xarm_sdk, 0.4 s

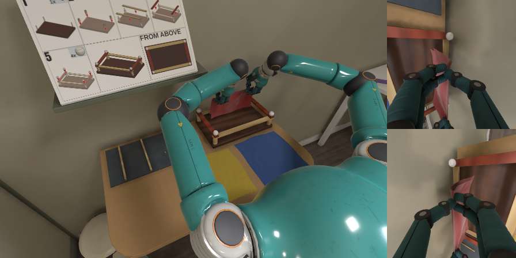R 652 -215 194, 56 1 -83, -83 -4 -56, 0, tips 0 0 143, 12 11 146, -12 10 145. L 646 -44 198, 56 2 -83, 83 4 56, 0, tips 0 -5 143, 12 -17 146, -12 -15 146. Base. Camera -29 322 719, 68 -24 -69, -36 -93 -3
right.set_servo_cartesian([651.6, -215.1, 194.3, -145.7, -0.8, -87.5])
right.set_gripper_position(0)
right.move_thumb(0.0, 0.4, 143.4)
right.move_index(11.5, 11.0, 145.6)
right.move_middle(-11.5, 9.9, 145.3)
left.set_servo_cartesian([645.9, -43.5, 197.7, 145.7, 0.5, 92.5])
left.set_gripper_position(0)
left.move_thumb(0.0, -4.7, 142.7)
left.move_index(11.5, -16.8, 145.8)
left.move_middle(-11.5, -14.8, 146.3)
base.move(0.0, 0.0, 0.0)

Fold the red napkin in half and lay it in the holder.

right.set_servo_cartesian([666.9, -214.7, 176.6, -144.5, -0.9, -87.5])
right.move_thumb(0.0, 8.0, 138.7)
right.move_index(11.5, 3.9, 142.5)
right.move_middle(-11.5, 2.5, 142.2)
left.set_servo_cartesian([661.4, -42.6, 180.4, 144.2, 0.4, 92.5])
left.move_thumb(0.0, -11.3, 139.2)
left.move_index(11.5, -9.9, 143.5)
left.move_middle(-11.5, -6.0, 143.1)
base.move(-0.1, 0.0, 0.0)
